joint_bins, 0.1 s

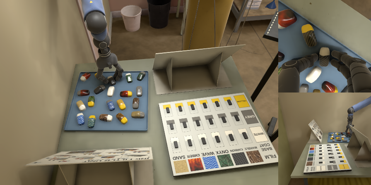R joints 107 82 -132 99 -65 -2 -10, 562 -714 28, 0 0 -100, -45 89 0, 40, tips 0 -32 177, 15 30 178, -15 31 178. Torso joints 838. Base. Camera 1342 -519 886, -61 -4 -79, 2 100 -6

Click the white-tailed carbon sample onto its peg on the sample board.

128 128 128 128 128 128 128 51 128 130 128 128 125 128 128 126 128 128 128 128 128
